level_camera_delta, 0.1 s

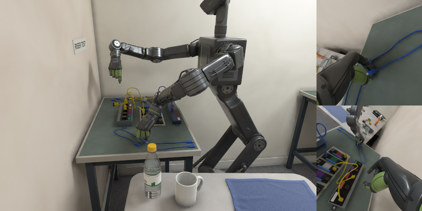R -239 314 1283, 6 100 2, 8 1 -100, 16, tips 15 25 124, 16 68 125, 6 44 74, -10 40 66, -21 39 59. L -78 538 946, -2 100 1, 69 1 72, 12, tips 14 -31 125, 24 -58 126, 6 -59 125, -10 -40 60, -21 -40 54. Base. Camera 553, 0 35 94, 100 1 0

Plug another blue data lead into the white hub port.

R505502495499503499501t500500500i500500500m500500500r500500500l500500500 L500499499499500500488t502484495i499507498m500505498r500499497l500500498 B500500500
